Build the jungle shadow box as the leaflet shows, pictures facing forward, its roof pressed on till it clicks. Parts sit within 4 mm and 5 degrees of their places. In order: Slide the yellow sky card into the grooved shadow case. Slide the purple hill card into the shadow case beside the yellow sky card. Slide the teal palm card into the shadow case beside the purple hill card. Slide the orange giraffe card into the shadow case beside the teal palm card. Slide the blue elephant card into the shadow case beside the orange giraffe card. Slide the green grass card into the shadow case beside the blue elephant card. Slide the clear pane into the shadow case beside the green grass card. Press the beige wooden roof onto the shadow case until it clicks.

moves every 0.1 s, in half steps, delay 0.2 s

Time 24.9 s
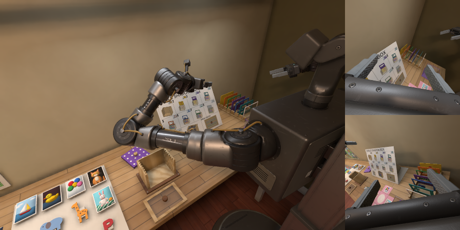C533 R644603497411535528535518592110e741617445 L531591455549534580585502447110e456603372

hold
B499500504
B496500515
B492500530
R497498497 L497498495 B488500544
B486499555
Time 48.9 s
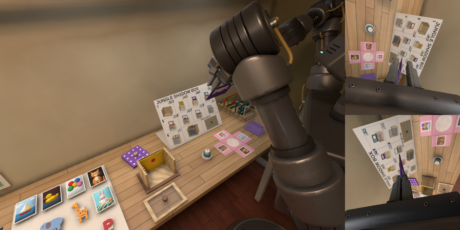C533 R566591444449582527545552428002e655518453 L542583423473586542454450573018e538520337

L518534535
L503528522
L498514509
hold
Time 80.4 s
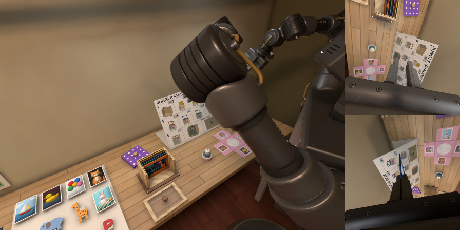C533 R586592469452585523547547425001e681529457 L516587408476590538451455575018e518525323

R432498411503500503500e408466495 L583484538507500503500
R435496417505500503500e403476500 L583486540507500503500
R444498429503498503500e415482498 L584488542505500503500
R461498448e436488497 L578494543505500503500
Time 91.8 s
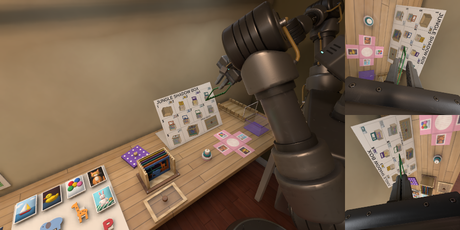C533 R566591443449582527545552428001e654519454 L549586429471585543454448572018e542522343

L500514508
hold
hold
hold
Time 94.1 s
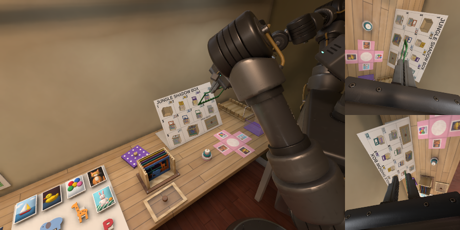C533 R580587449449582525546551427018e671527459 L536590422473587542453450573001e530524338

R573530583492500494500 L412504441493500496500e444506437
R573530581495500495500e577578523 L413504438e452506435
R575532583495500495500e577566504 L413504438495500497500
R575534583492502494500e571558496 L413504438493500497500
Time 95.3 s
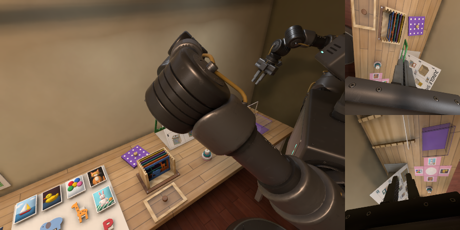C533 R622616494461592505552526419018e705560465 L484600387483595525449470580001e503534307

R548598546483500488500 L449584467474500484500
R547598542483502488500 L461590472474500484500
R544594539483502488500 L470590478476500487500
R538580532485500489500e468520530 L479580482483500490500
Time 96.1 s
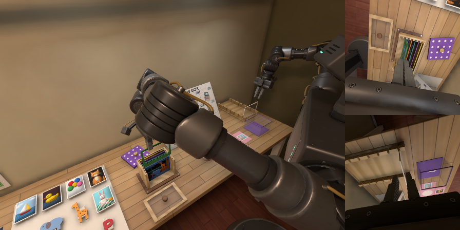C533 R638650509475596484554500416018e697568475 L470630377500600500445500584001e495550320

hold
hold
R498506500 L501510504
R498512500 L501522506502500500500
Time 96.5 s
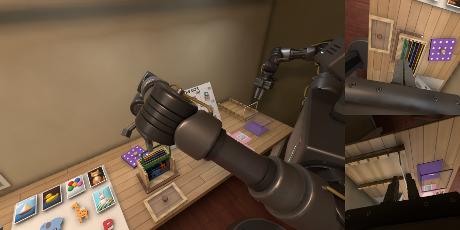C533 R639650510475596484554500416018e697568475 L470631377499600499445500584001e495550320

R498518499 L501530506
R500520498 L500534502
R500522498 L500548500
R500522500500502500500 L502560500e484528504
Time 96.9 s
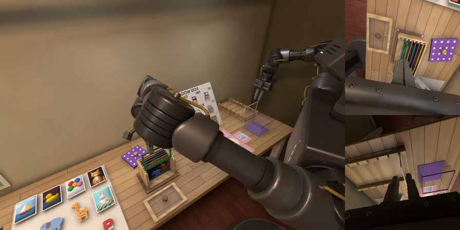C533 R638653509475596484554500416018e697570476 L470636378499600500445500584001e493553321

R500520500 L500570502
R500516500 L500570502
R500516500 L500564500
R498512500 L500548500
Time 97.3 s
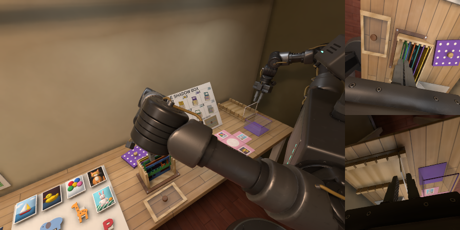C533 R638657509475596485553500415018e697572477 L470649378500600500446500584001e489560322

R500508500 L500528500
R500502500
hold
hold
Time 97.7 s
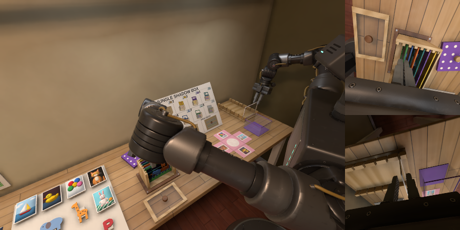C533 R638659509475596485553500415018e697573477 L470656378500600500446500584001e488565322

hold
hold
hold
hold
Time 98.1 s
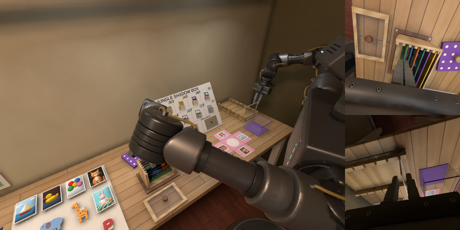C533 R638659509475596485553500415018e697573477 L470656378500600500446500584001e488565322

hold
hold
hold
R500500500498500500482 L498500500500500500517
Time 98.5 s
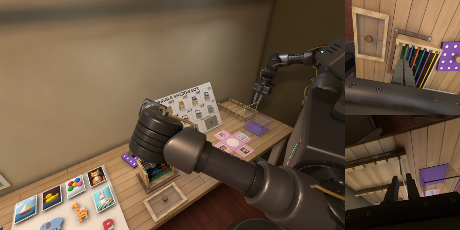C533 R638659509475596485553500415018e697573477 L470656378500600500446500584001e488565322

hold
R500500500500500500500 L500500500
hold
R500492500 L500492498
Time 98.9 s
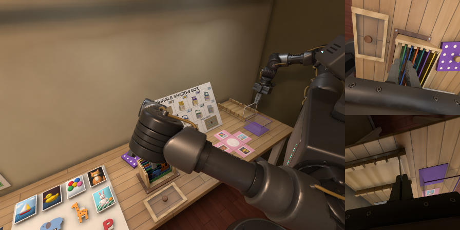C533 R638659510475595484553500415001e697574477 L470656378500600500446500584018e488565322

R500474500 L498472499
R502450500 L500450500
R501430498500498500500 L504432501502500501500
R499414496 L512420505507500504500
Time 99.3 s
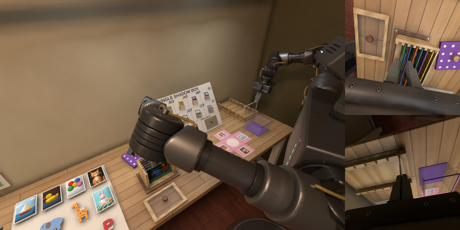C533 R638654510475596484553500415001e697570476 L470651378500600500446500584018e489562321

R495402495500500502500 L521414511512500507500e520444473
R490394492505500503500 L526414516512500507500
R484392485510500508500 L531414519514500509500
R476392477515500511500e521440450 L534412523514500509500
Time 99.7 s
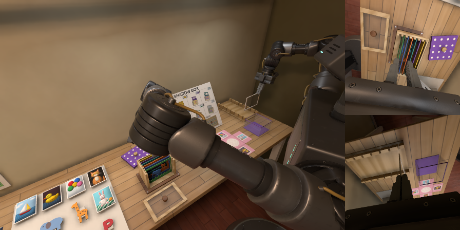C533 R637635509474596486554502416001e697559472 L474634380495600507446492584018e493551316

R466396469520500514500e526444445 L534414523514502509500
R458402463522500513500 L536414522514502509500
R451410456522500515500 L539420524514500509500
R445418451522500515500 L542422529514500509500
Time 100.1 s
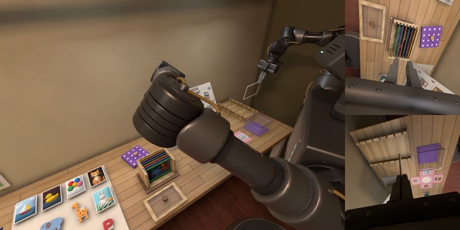C533 R631614503467594498553517417001e701549462 L481617385489598517447480583018e497542311

R440426444520500514500 L549426534514500509500
R434438440517500510500e499486488 L555432532514500509500
R427448433515500511500 L560438535512500507500
R424462430512500509500 L563446539512500505500e538464514
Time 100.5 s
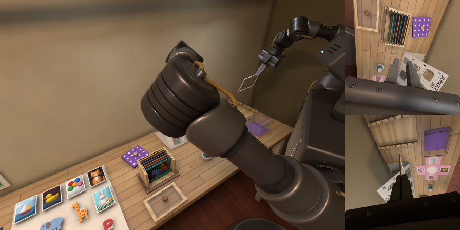C533 R619599492458590512551534421001e704546456 L491601391482595527449468580018e503534310

R421474428508500508500 L570454543510500506500
R421484426506500507500 L574460542510502506500
R418490423505498505500 L576468544507502504500
R416494421505498505500 L576472544507500504500
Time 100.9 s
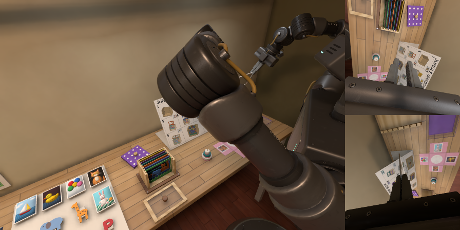C533 R603593478454587519548542423001e698538454 L505591399478592534451460577018e511528314

R416496423505500505500 L576480544507500504500
R418496423503500505500e420446490 L579482545507500503500
R420496422503498503500e411460505 L580486545507500503500
R420496424505498503500e403472515 L581486547505500503500
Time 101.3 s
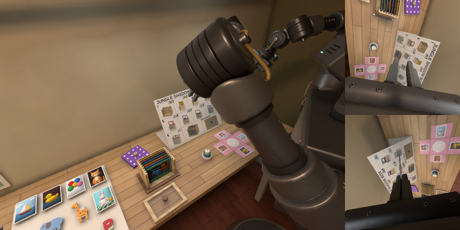C533 R587591462452584523547547425001e683525450 L520587408475589538452455575018e519524323

R421496428505500505500e396476512 L583486546505502503500
R427496435503500505500e399480509 L581486547505502503500
R442498446503500503500e417486505 L579488547507500503500
R460498460e441492502 L574498550507500503500
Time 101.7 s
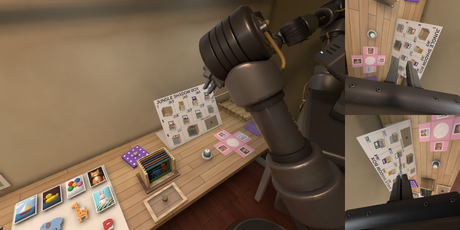C533 R571591447450583526546551427001e663519452 L537584418473587541454451574018e530521332

R481498482500498502500 L560514552505500503500
L543528550
R500500502 L519534539
L506528525
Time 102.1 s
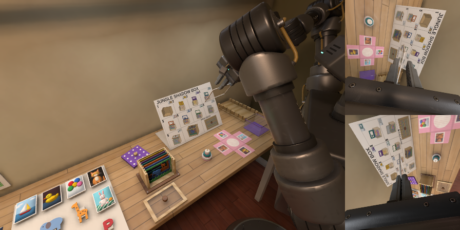C533 R566590442449582526546552428001e655518452 L549586428472585544454448572018e541522342

L498514511
L498504500
hold
hold
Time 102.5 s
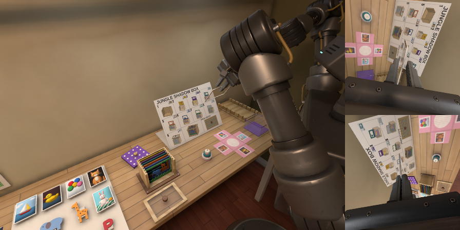C533 R566590442449582526546552428001e655518452 L550590431472585544454448572018e541524346

hold
hold
L500500498500500500482
hold
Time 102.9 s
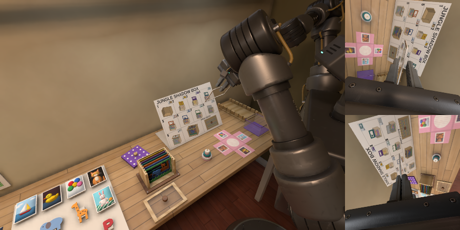C533 R566590442449582526546552428001e655518452 L550590431472585544454448572018e541524346

hold
hold
L500500500
hold
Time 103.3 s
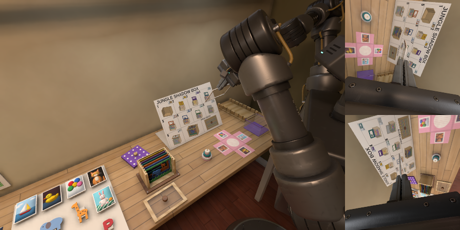C533 R566590442449582526546552428001e655518452 L550590431472585544454448572001e541524346

hold
hold
R500500500500500500517
hold
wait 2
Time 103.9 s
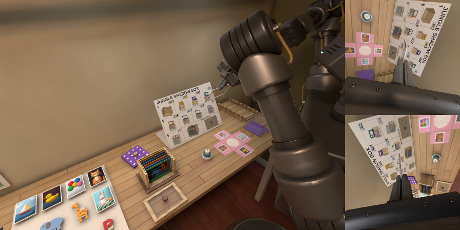C533 R566591442449582526546552428011e655518452 L550590431472585544454448572001e541524346

R504496499 L492500494e496494491
R515490501e511508512 L473500480500500498500e476494477
R527482500e525514517 L448502463498500499500e454496462
R537476501500502500500e540516513 L424504446495500497500e434500448
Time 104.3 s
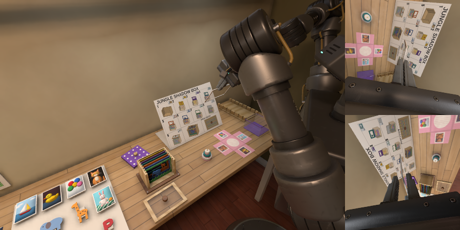C533 R567590442449582526546552428018e657518453 L548590430472585544454448572001e540524344

R545474508 L411504437495500497500
R553478516 L406502432495500495500
R559486525502500500500 L406504432495500497500
R561492531 L408506433493500497500
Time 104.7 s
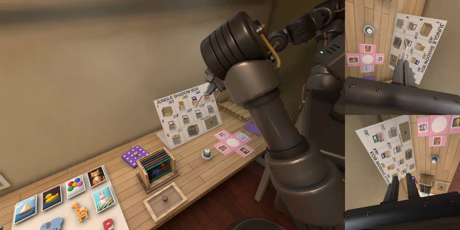C533 R576585444449582526545552428018e667522455 L531591418474587541453451574001e525524332

R562494535 L409504435493500497500e447510430
R560496535 L407504436493500496500e452512429
R559496533 L406506432495500495500e455514431
R557496532e562544510 L406510432493500496500
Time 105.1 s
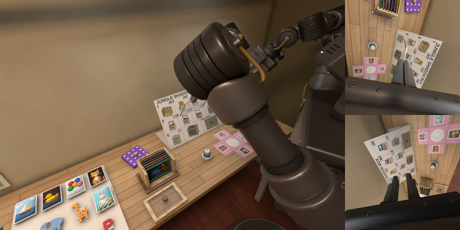C533 R589584451448581526546552428018e681531459 L512592404476590537452456576001e513527318

R554496530e561538498 L406518434491500496500
R550496529e555532491 L409528435488498493500
R542496523e547526489 L413540438486498491500
R531498519e535520492 L418554441481500488500
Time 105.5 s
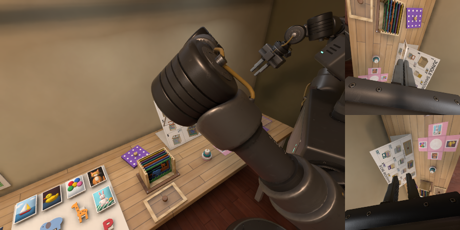C533 R600583457448581526546552428018e693539460 L493595391480593532450463578001e505531306

R522500513e523514494 L425572446476500485500
R510500508e512506497 L438584455474500484500
L450596463472498484500
L460600470474498484500
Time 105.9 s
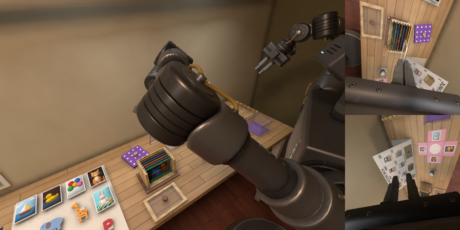C533 R605583460448581527546552428018e699543459 L478609380490598517448480583001e499538307

L470592478478500487500
L482576486486500491500
L494554491
L499526496
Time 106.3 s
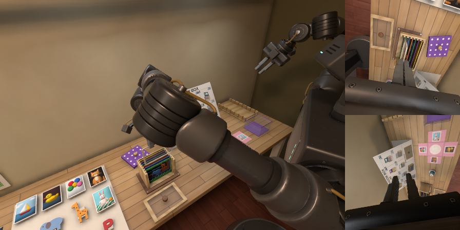C533 R604583460449582527546552428018e699542458 L471628375500600501446499584001e495548316

hold
hold
hold
hold
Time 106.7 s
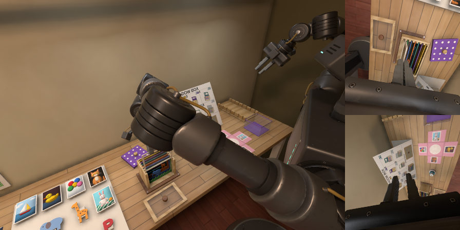C533 R605583460449582527545552428018e699542458 L471631374500600501446499584001e493550316

hold
L502512501498500500500
L504526501496500501500
L504544501
L500556500
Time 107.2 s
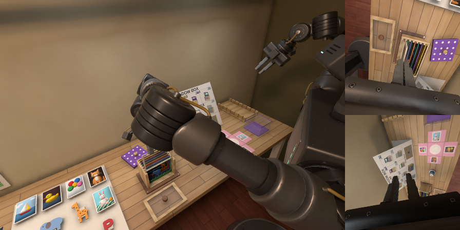C533 R605583460449582527545552428018e699542458 L471633375500600499446500584001e493551318

L500572498
L500582498e480544503
L502578500e483540506
L500562500
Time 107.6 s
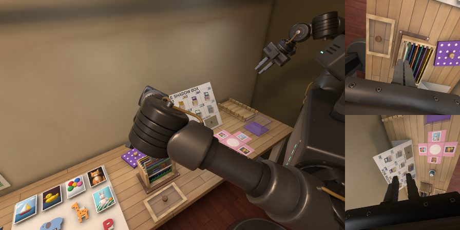C533 R605583460449582527546552428018e699542458 L472647374500600499446501584001e489559318

L500536500
hold
L500500500
hold
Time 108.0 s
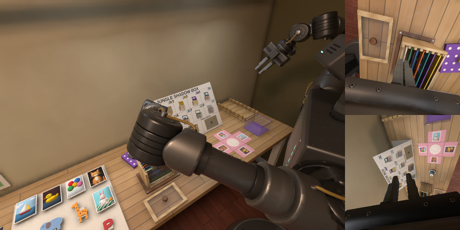C533 R605583460449582527546552428018e699542459 L471656374500600499446501584001e487564319

hold
L500500500500500500533
hold
hold
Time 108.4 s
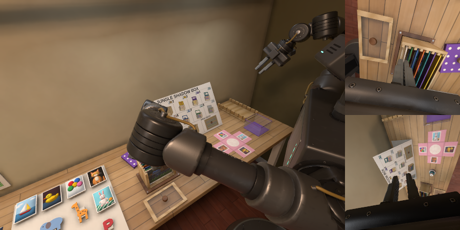C533 R605583460449582527546552428018e699542459 L472656374500600499446501584001e487564319

hold
hold
hold
L500486500
